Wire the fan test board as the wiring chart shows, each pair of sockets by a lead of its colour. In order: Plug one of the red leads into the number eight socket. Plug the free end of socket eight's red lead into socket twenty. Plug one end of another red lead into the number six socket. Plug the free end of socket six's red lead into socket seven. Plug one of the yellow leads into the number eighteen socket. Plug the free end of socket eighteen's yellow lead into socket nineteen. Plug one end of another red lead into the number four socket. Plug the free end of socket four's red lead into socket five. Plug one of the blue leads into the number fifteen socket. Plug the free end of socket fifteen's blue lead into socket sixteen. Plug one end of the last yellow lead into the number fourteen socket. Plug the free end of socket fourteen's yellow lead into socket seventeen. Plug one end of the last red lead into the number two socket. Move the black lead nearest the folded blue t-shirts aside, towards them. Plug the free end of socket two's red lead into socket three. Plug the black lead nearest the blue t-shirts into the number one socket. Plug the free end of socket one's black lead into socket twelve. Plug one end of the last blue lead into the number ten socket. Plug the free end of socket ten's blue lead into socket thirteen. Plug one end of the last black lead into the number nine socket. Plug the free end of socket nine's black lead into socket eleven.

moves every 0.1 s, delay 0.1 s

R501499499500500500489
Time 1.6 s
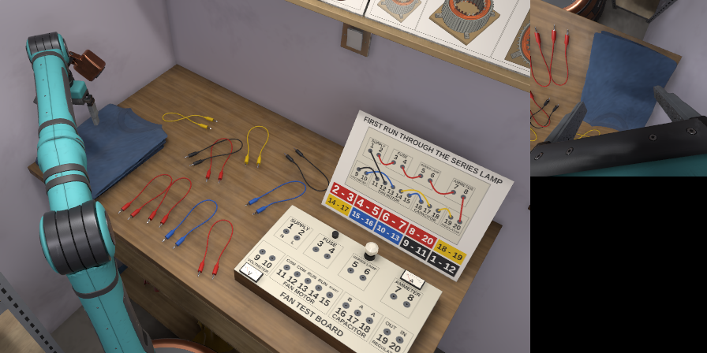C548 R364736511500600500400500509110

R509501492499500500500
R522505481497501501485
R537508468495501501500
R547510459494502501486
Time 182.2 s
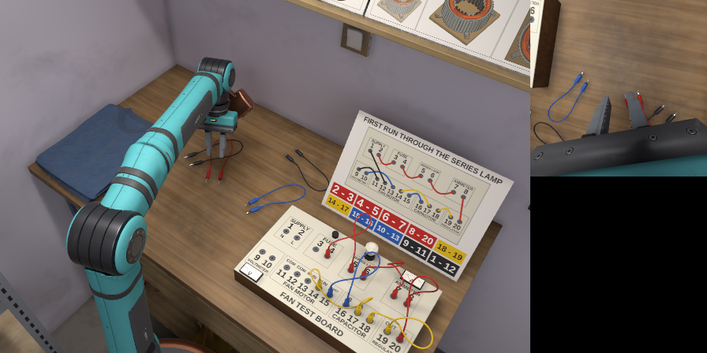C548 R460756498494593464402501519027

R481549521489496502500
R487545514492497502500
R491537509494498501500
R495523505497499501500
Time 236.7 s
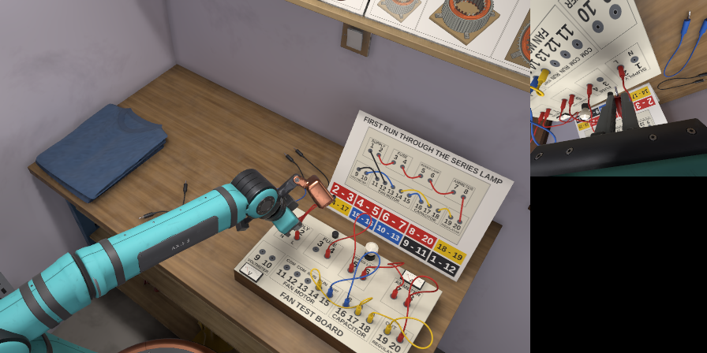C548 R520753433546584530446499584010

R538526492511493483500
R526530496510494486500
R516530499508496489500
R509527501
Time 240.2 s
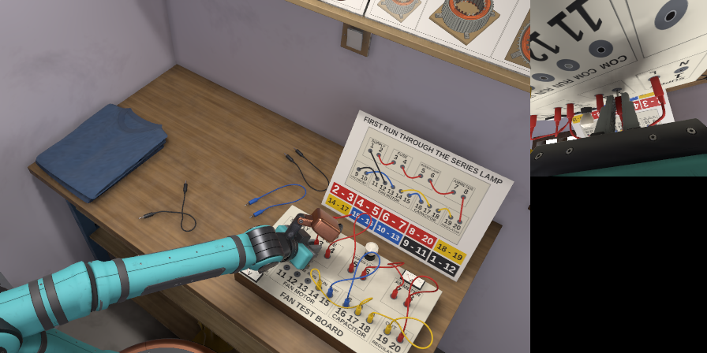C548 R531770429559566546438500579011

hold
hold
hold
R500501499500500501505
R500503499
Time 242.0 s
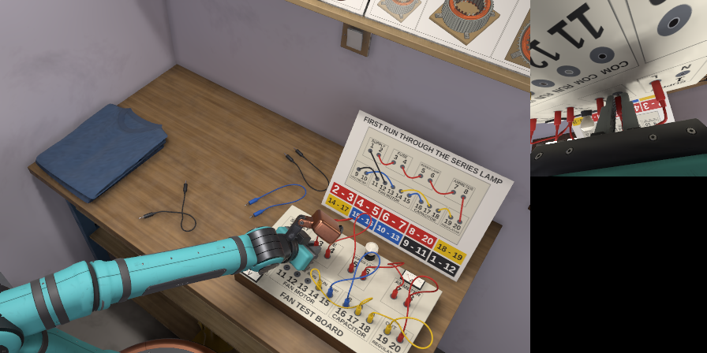C548 R531771429558567546438500579021

hold
R500498499
R500495500
R501492500
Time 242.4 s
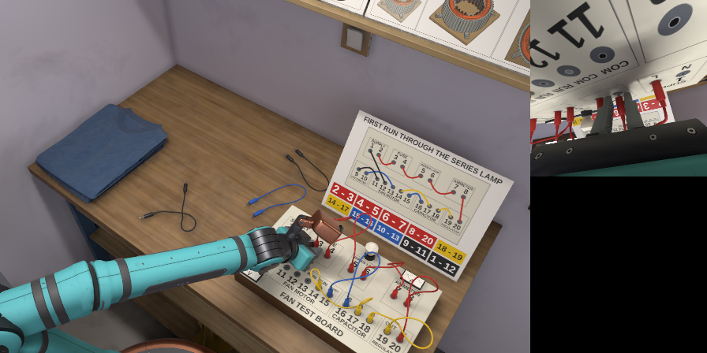C548 R531771429558567546438500579019

R500490500
R500492499
hold
R500497499
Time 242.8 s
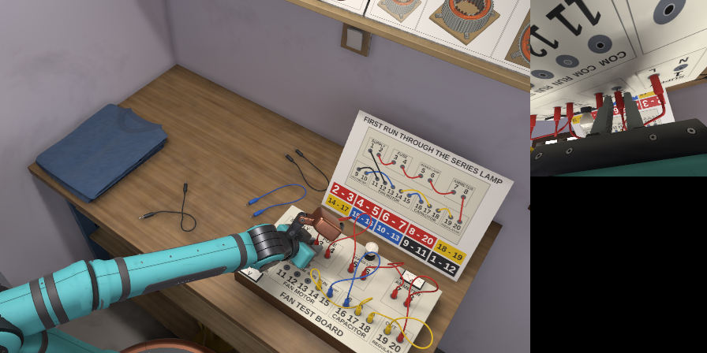C548 R531769430558567546438500579019

hold
R500498499500500499481
R500499499
hold
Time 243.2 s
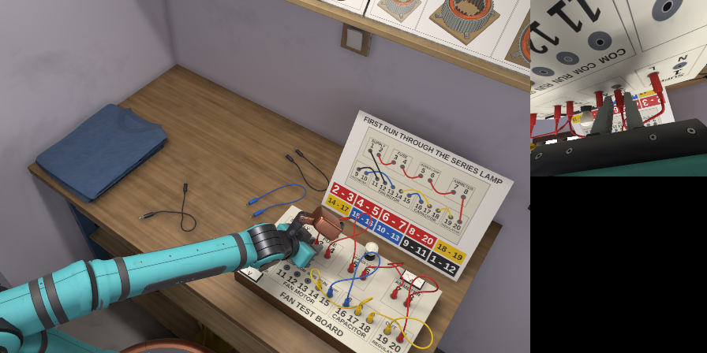C548 R531768430558567546438500579011

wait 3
R500500499
R500503499
R500505500
R500508500
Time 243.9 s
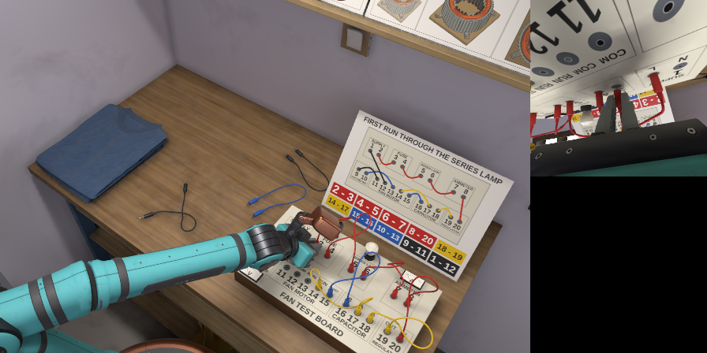C548 R531769430559566546438500579010

R501509500
R501510500
hold
hold
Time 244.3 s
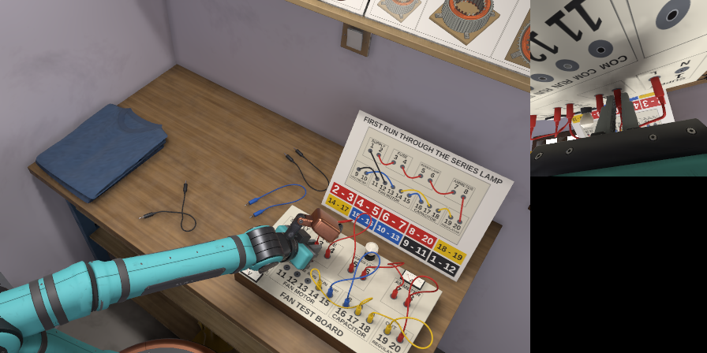C548 R531770430559566546438500579010

hold
R500500500500500500500
hold
hold
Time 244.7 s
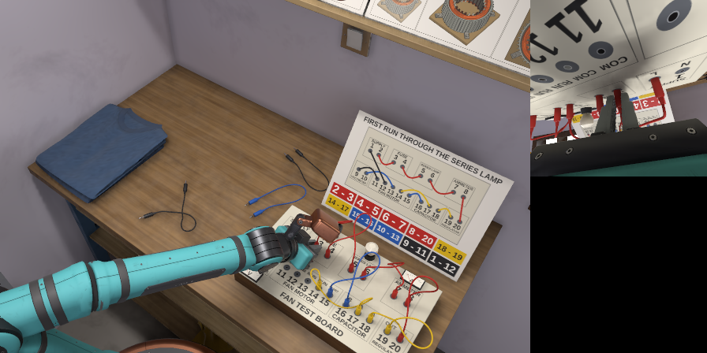C548 R531770430560566546439501579010

hold
R500499499
hold
hold
hold
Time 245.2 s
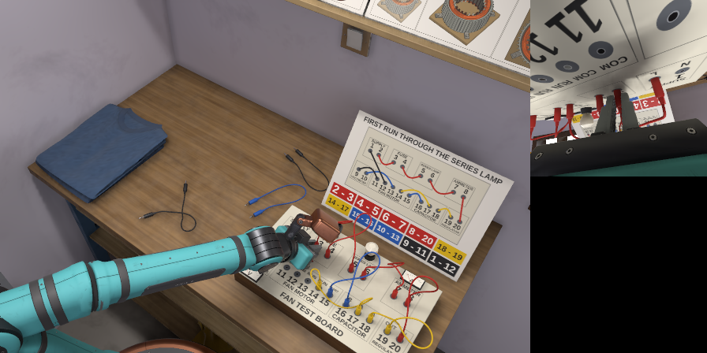C548 R531770430559566546438500579010

R500499499500500500510
hold
hold
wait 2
R496492497500500501500
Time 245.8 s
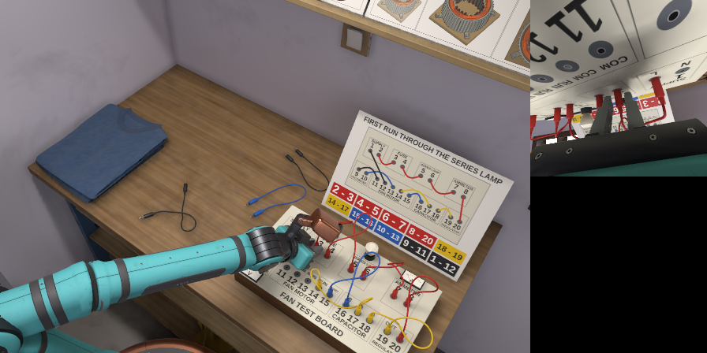C548 R531770430559566546438501579020

R492482494499500502500
R487466492497501504500
R483453492495502507500
R480442494492502510500
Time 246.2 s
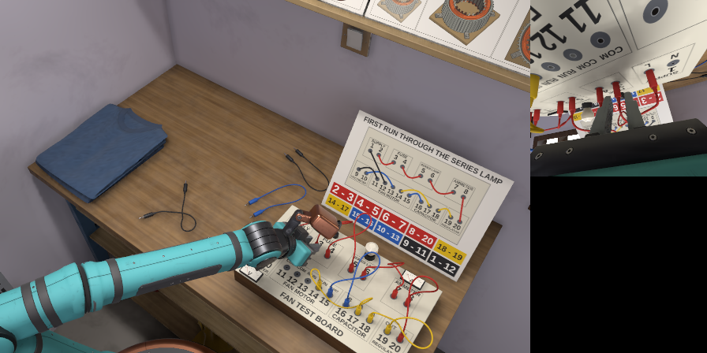C548 R527762428557570544439500579020

R478437495490503513503
R473436499489503514500
R467438503489503515500
R457448510489503515500
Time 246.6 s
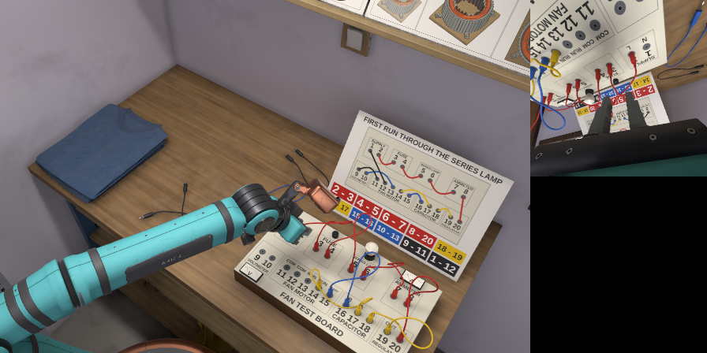C548 R519741428547582534442500581023

R448460516489503515500
R439476522489503515500
R434489526489503516503
R432501528490503516500
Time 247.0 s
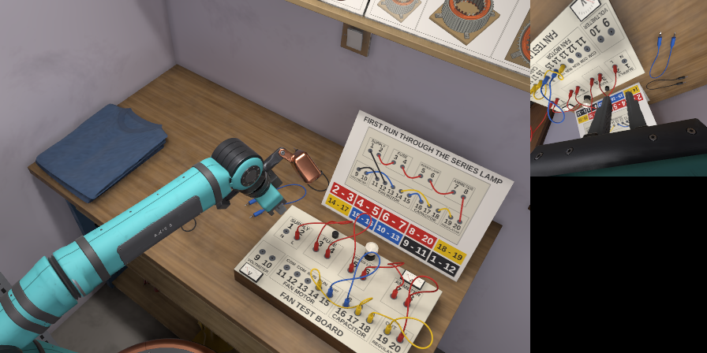C548 R503731433535591523444501583023

R431507528490503516500
R430511527490502516500
R429513526490502517500
R429515525490502517500
